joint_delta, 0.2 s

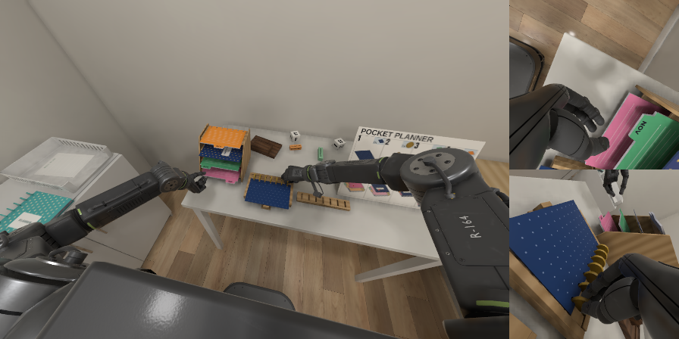R joints 85 17 -139 67 -155 -18 -140, 580 -41 847, 32 11 -94, 1 99 12, 0, tips 12 33 104, 20 45 106, 5 46 105, -8 36 47, -18 35 43. L joints 5 61 -28 112 47 -51 -165, 495 309 900, 88 -32 -35, 33 -12 94, 14, tips 13 -26 104, 20 -53 105, 5 -53 105, -9 -34 55, -18 -33 50. Torso joints 803. Base. Camera 127 17 1467, 61 13 -78, 20 -98 0

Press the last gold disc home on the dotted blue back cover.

R506503499510500503501500t503517493i498489496m499492496r500500500l500500500 L499501501501500500501499t500500500i500501500m500500500r500500500l500500500 B500500500
